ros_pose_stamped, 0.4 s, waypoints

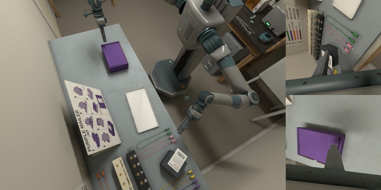R 754 -131 131, -1 34 -94, 3 -94 -34, 0. L 497 689 124, 67 45 -59, -44 -40 -80, 30. Base. Camera 839 679 960, -23 -32 -92, -93 35 11
right_pose: {position: {x: 0.7537, y: -0.1314, z: 0.1308}, orientation: {x: -0.985, y: -0.015, z: 0.002, w: 0.175}}
right_gripper: {position: 0.0000}
left_pose: {position: {x: 0.4969, y: 0.6890, z: 0.1237}, orientation: {x: -0.806, y: 0.383, z: -0.229, w: 0.389}}
left_gripper: {position: 0.0298}
base: {forward: 0.0000, left: 0.0000, turn_left: 0.000}

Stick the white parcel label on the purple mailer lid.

right_pose: {position: {x: 0.7539, y: -0.1315, z: 0.1303}, orientation: {x: -0.984, y: -0.015, z: 0.002, w: 0.175}}
left_pose: {position: {x: 0.4820, y: 0.7934, z: 0.1018}, orientation: {x: -0.740, y: 0.434, z: -0.258, w: 0.444}}
base: {forward: 0.0001, left: 0.0001, turn_left: 0.000}
